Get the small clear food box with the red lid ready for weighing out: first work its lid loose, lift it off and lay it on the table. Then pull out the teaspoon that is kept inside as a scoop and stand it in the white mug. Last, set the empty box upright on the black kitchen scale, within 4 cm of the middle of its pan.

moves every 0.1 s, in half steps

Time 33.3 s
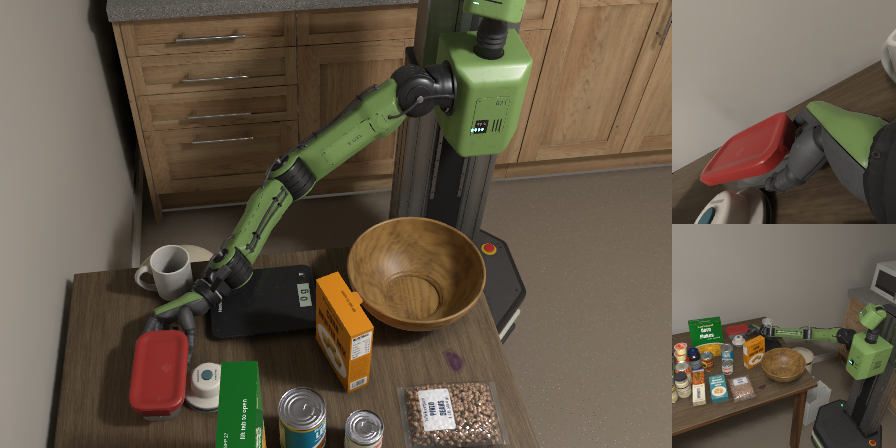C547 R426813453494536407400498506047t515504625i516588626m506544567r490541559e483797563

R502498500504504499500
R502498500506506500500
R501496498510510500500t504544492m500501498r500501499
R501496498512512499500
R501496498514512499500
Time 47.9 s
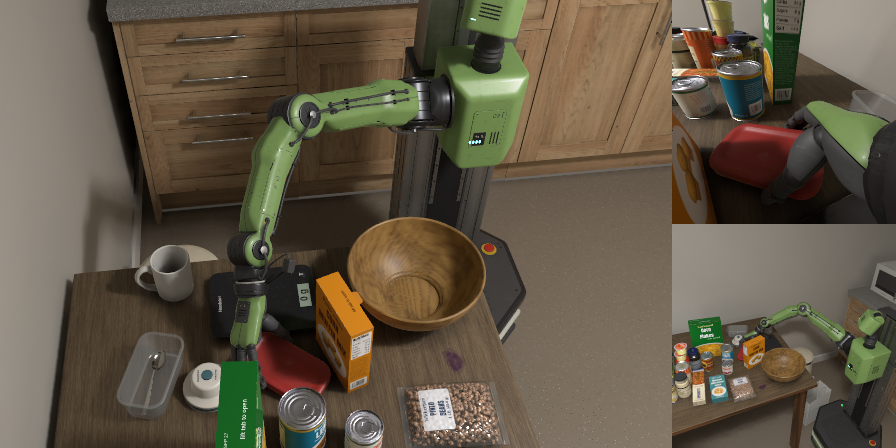C547 R479812450543588477454500411094t515490623i521599625m504599625r487594621e488740546

hold
hold
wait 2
Rt500508502i500492501m500497500
Rt500503501i500497501m500499500r500499500
Rt500499500i500501500m500501500r500501500
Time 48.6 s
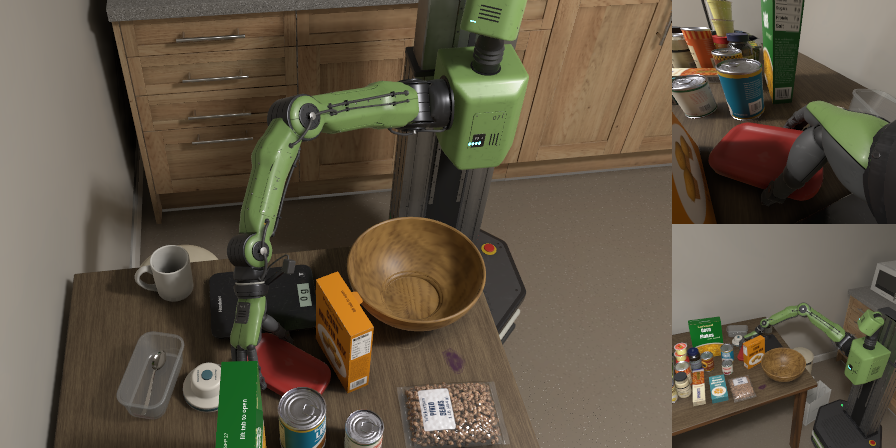C547 R479813450543587477454500411095t515489623i521599625m505599625r487594621e487741546

Rt500499500i500503500m500502500r500503500
Rt500498500i500503500m500504500r500504500
Rt500497500i500503500m500505500r500505500
Rt500494497i500508496m500509498r500515498
Rt500497498i500506497r501512498
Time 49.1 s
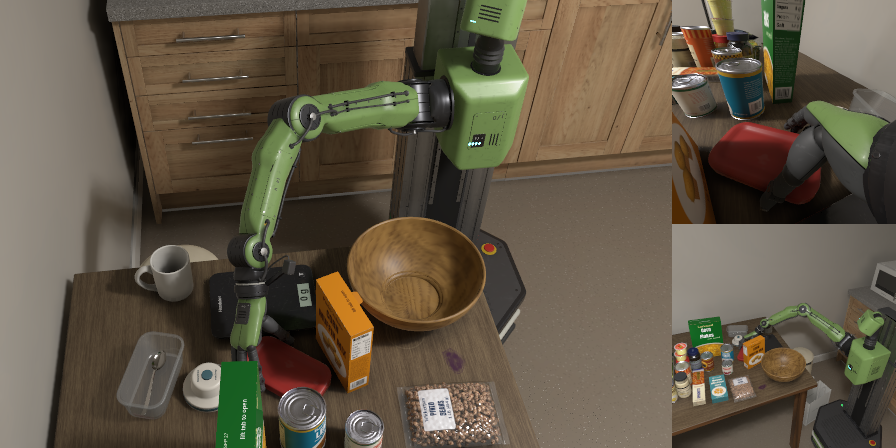C547 R479813450543588478454500411096t515484622i521605624m505605625r487602621e488741546

Rt500499499
Rm499501500
Rt500502501
hold
R500498500
R498486500500498498500
R496474501499496496500
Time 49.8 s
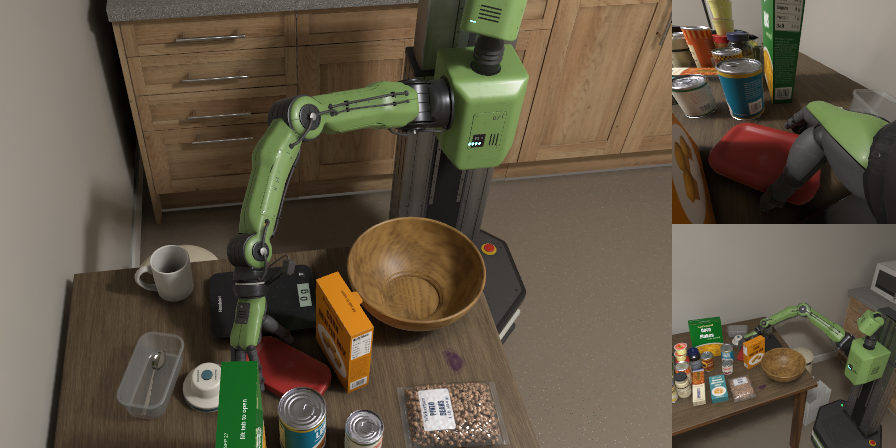C547 R479812449543587478454500411096t515485621i521606624m504610624r488610620e488741546

R495462503499494494500i500504498
R493454504499494494500
R490446502499494494500
R492442502500494494500
R495448503501494496500i500504498
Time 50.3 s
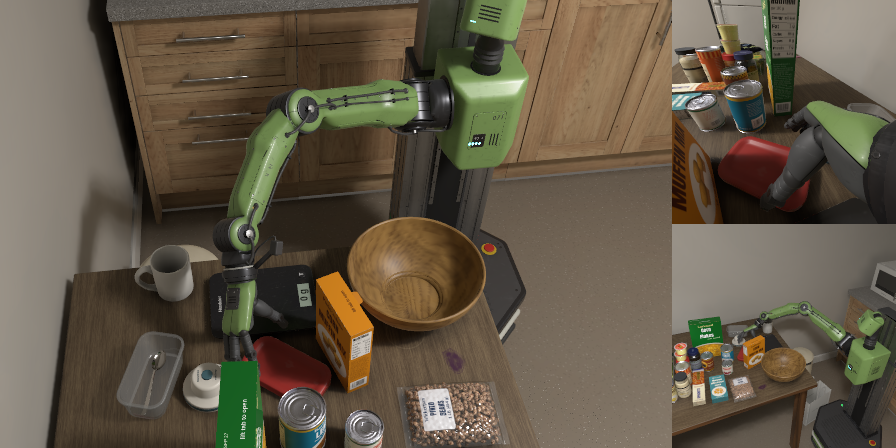C547 R477800450549585479459502409096t515485621i521605624m504610624r488610620e487739548

R495458503501494496500
R497476503501498498500
hold
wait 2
R500500500
hold
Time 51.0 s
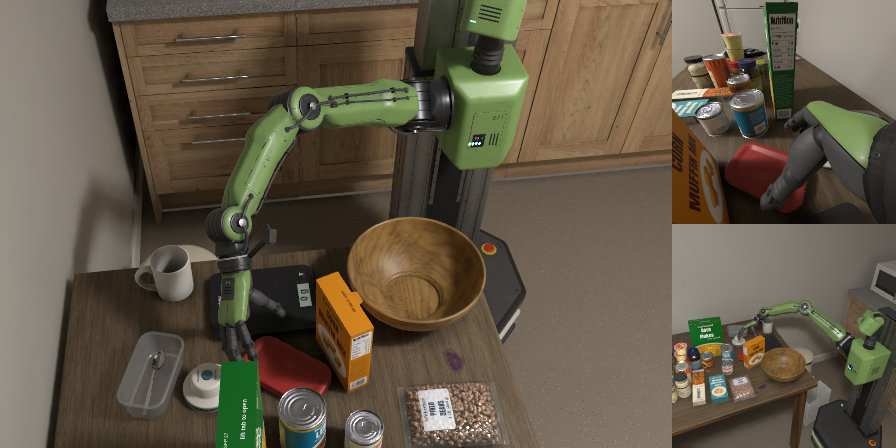C547 R476794451551584481461503408096t515485621i521605624m504609624r488610620e488737548

Ri500504498m500499500
Rt500501500i498503498m500485500r500491502
Rt500502501i496502499m501452487r500460498
Rt500503501i495501499m502439464r501434472
Rm502454455r502442451
Rt500502501i498500500m502479464r502469450
